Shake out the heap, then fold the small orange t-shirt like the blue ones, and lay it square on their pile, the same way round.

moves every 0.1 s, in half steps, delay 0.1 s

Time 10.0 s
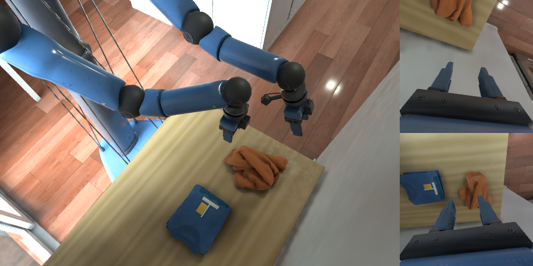C562 R513713361500600500552500585049e437675371 L569711365534593484543500590055e487657424

R500550500e498544500 L500550500e500544500
R500552500e498544500 L500554500e500544500
R500546500e498542500 L500546500e500544502
R498540500e500542500 L500538500e500544502
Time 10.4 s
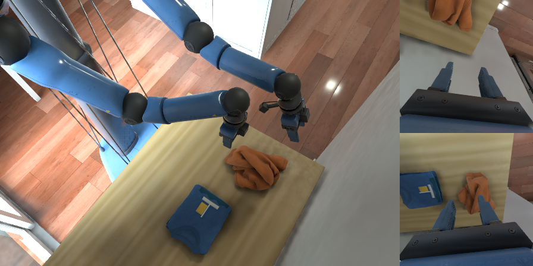C562 R513724361500600500552500585049e436685371 L569723365534593485543500590055e487667424

R498542502e500542500 L500540500e500544500
R500544502e500542500 L500542500e500544500
R500542500e500542500 L500542500e498544500
R500542500e500542500 L500542500e498544502
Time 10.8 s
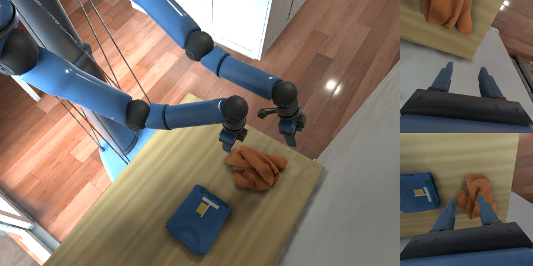C562 R513735361500600500552500585049e436697371 L569733365534593484543500590055e487679424

R500538500e500542500 L498540500e498544500
R498538500e500542500 L498540500e500544500
R498540500e500542500 L500540500e500542500
R500544500e500542500 L500542500e500542500
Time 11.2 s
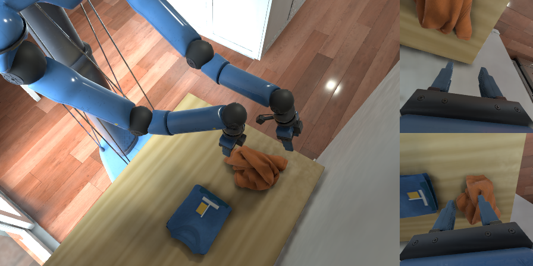C562 R513743361500600500552500585049e436704371 L569742365534593485543500590055e487686424

R500542500e500542500 L500540500e500544500
R500544500e500544500 L500544500e500544502
R500542500e500542500 L500542500e500544500
R500540500e500542500 L500540500e500544502
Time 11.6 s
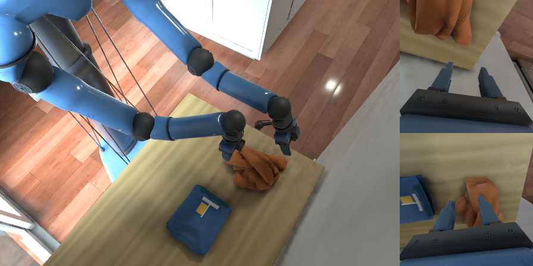C562 R513753361500600500552500585049e436714371 L569752365534593484543500590055e487696424

R500542500e500542500 L500542500e500544502
R498544500e498544500 L500544500e500544500
R498542500e500544500 L500542500e498544500
R500538500e500542500 L498538500e498544502
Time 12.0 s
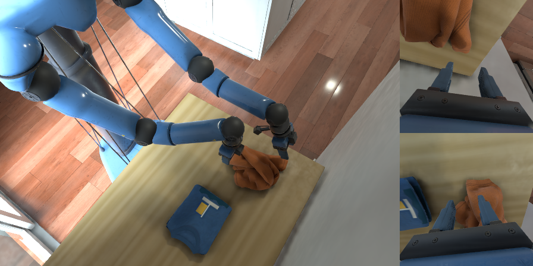C562 R513763361500600500552500585049e436724371 L569761365534593484543500590055e487705424

R500534500e502538500 L498534500e498544502
R500526500e502536500 L500526500e500540500
R500518500e502524500 L500518500e500526500
L500508500
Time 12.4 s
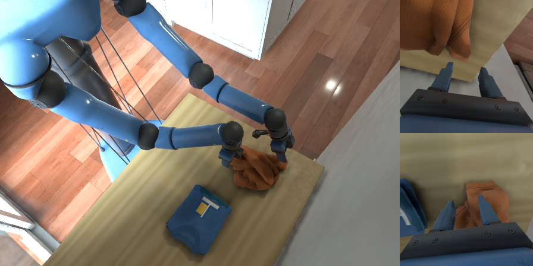C562 R513770361500600500552500585049e437733371 L569768365534593484543500590055e487715424

hold
hold
hold
hold
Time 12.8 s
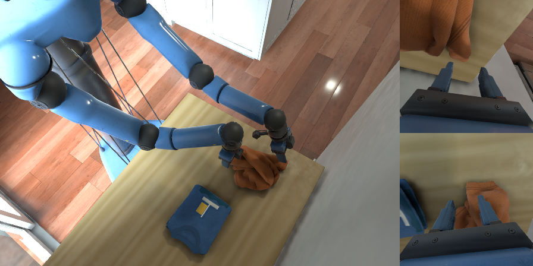C562 R513770361500600500552500585049e437734371 L569769365534593484543500590055e487716424

R500510502 L498510500
R500520502 L498518500
R500526502 L498526500
R500528500 L500528500498500498500
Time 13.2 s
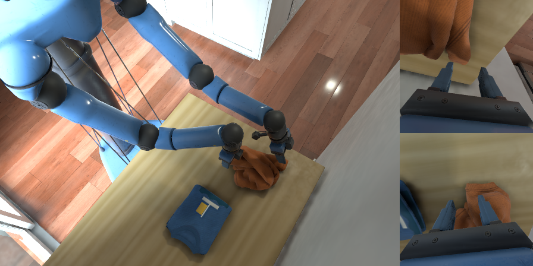C562 R513773361500600500552500585049e436734371 L569772365534593485543500590055e487716424

R500532500 L498532500
R500534502 L498532500
R500532502 L498532500
R500530502 L500528500
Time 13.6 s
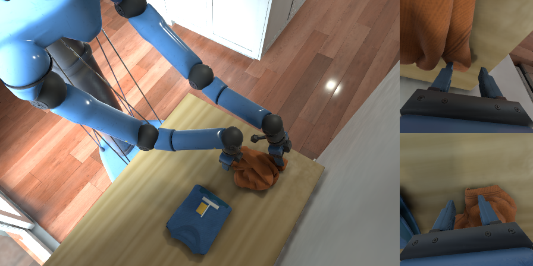C562 R513780361500600500552500585049e435735371 L569779365534593484543500590055e487717424

R500524500 L500524500
R500518500 L498518500
L498510500
R500510500
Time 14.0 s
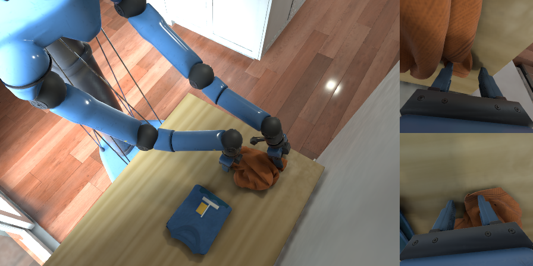C562 R513784362501600500552499585049e435736371 L569782365535592483543500590055e487715424

hold
L500510502
hold
hold
R500510500498500502493 L500510502502500502491
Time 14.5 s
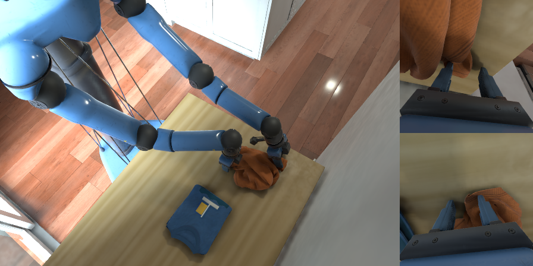C562 R513784362501600500552499585049e435736371 L569782365535592483543501590055e487715424

hold
hold
hold
hold
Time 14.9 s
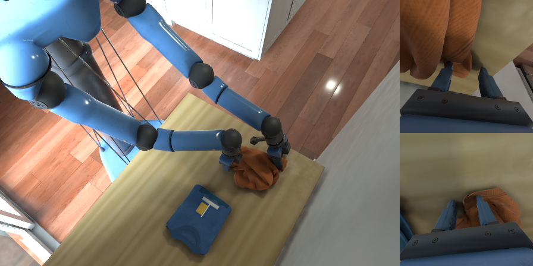C562 R514784362501600500552499585042e435736371 L569782365534592483543501590055e488715424

hold
hold
hold
R498510498501500504491 L500510502502500500491
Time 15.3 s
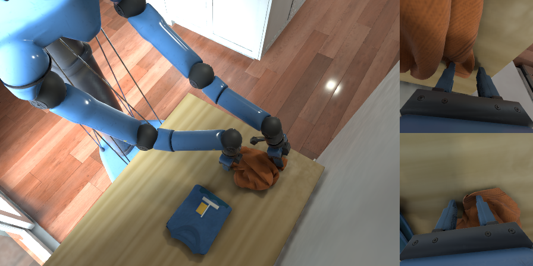C562 R514784362501600500552499585042e435736371 L569782365534592483543501590046e488715424

hold
R498510498498500502500
hold
R497510496499500504492 L500510502502500502490
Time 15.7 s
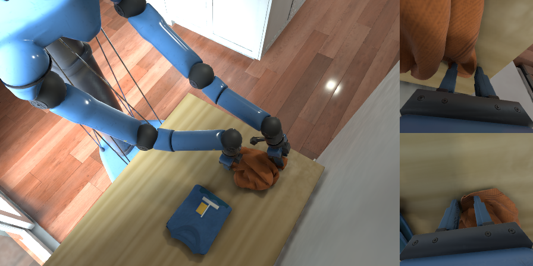C562 R514784362502600500552499586033e435736371 L569782365534592483543501590037e487715424

hold
R497510496500500502497 L501510504502500500500
hold
hold
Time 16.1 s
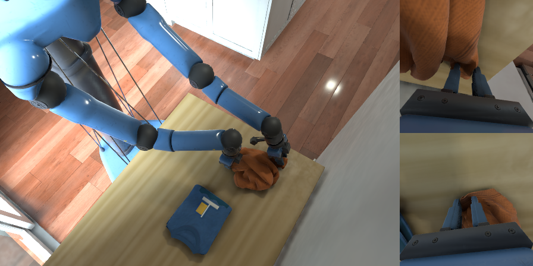C562 R514784362502600501552499586024e435736371 L569782365534592483543501590028e487715424

R497510496499502504490 L501510504502500500490
R497510496499502504490
L500510502502500502500
hold
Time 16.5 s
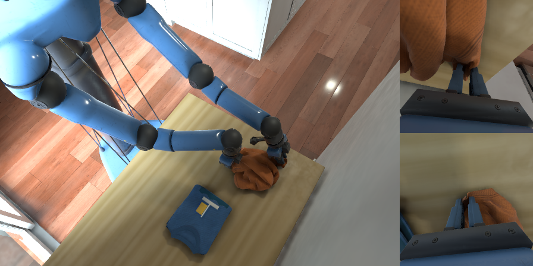C562 R514784362501600500552499585015e435736371 L569782365534592483543501590018e487716424

R497510496498500502494 L500510502502500502491
hold
R498510498501500504494 L501510504502500500500
hold
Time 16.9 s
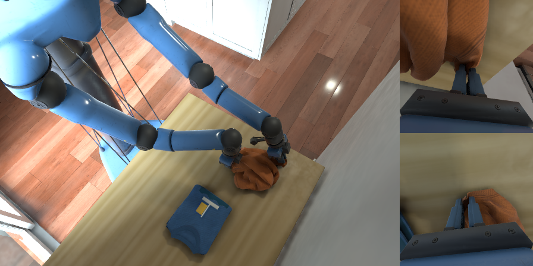C562 R514784362501600500552499586014e435736371 L569782365534592483543501590009e487715424

hold
hold
L500510502502500502495
L500510502502500502495
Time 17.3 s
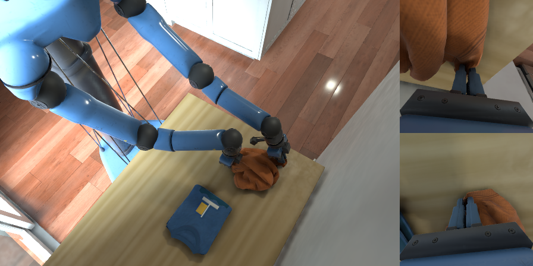C562 R514784362501600500552499586009e435736371 L569782365534592483543501590009e487715424

L500510502500500500495
hold
hold
L500510502502500502500
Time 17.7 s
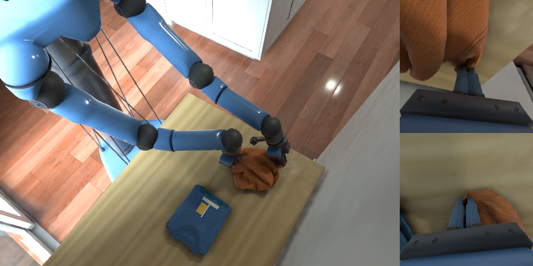C562 R514784362501600500552499586009e435736371 L569782365535592483543501590004e487715424

hold
L500510502502500500490
hold
hold
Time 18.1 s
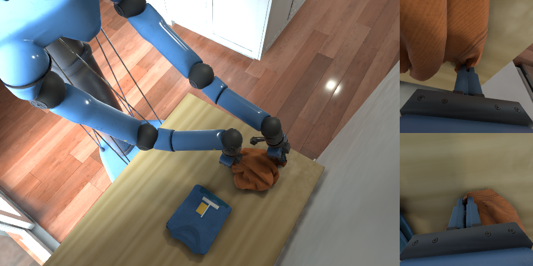C562 R514784362501600500552499586009e435736371 L569782365535592483543500590003e487715424

L500510502500500502500
hold
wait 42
R498508498 L498508502
R498502498e498494500 L498502502e500492500
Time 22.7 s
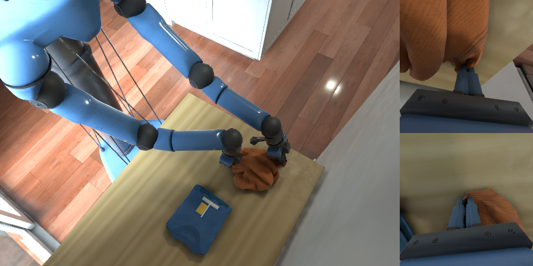C562 R514784362501600500552499586009e435736371 L569782365534592483543501590003e487715424

R498490498e498482500 L500490502e500478500
R498478498500500500495e498472500 L500478500e500470500
R498466498500500500500e500464500 L500464500e500462500
R498454500e502458500 L498454500e500460500
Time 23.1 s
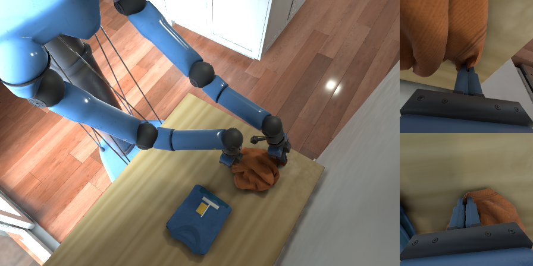C562 R514781362500600500552500586007e434732371 L569780365534593484543500590003e487712424

R500446500e502456500 L498448500e498462502
R500448500e502458500 L498450500e498464502
R500456500e500460500 L500456500e500462500
R500462500e500460500 L500460500e500460500
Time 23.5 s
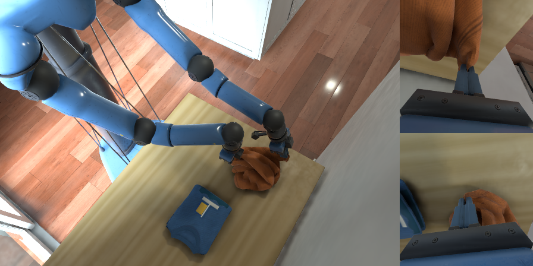C562 R513770361500600500552500586003e435723371 L569769365534593483543500590003e487703424

R500462500e500460500 L500460500e500460500
R500462500e500460500 L500460500e500460500
R498460502e500460500 L500460502e500460500
R500460502e500460500 L500460502e500458500
